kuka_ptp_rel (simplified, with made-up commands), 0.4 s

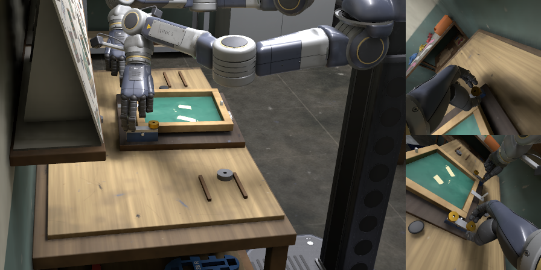R joints 38 80 -78 62 108 -78 -63, 570 -164 79, 0 0 -100, 12 99 0, 29, tips 15 25 125, 24 68 125, 6 69 125, -10 41 66, -21 39 59. L joints 1 86 -86 54 54 -114 125, 588 98 80, 0 0 -100, -18 -98 0, 29, tips 15 -25 124, 24 -68 126, 7 -69 125, -10 -40 66, -21 -39 60. Torso joints 507. Base. Camera 734 1411 727, -22 -86 -46, -97 22 5

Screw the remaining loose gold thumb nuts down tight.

R: PTP_REL {A1 -0.22, A2 -0.05, A3 0.15, A4 -0.51, A5 0.21, A6 -0.25, A7 -0.45}
R: GRIP(19.2)
R: SET_thumb({thumb_x 0.2, thumb_y 6.3, thumb_z 0.0})
R: SET_index({index_x 0.0, index_y -5.0, index_z 0.0})
R: SET_middle({middle_x 0.0, middle_y -3.8, middle_z 0.1})
L: PTP_REL {A1 0.02, A2 -0.01, A3 -0.06, A4 0.05, A5 -0.03, A6 0.09, A7 -0.14}
L: GRIP(19.7)
L: SET_thumb({thumb_x 0.1, thumb_y -4.9, thumb_z 0.0})
L: SET_index({index_x 0.0, index_y 5.9, index_z 0.0})
L: SET_middle({middle_x 0.0, middle_y 5.2, middle_z -0.3})
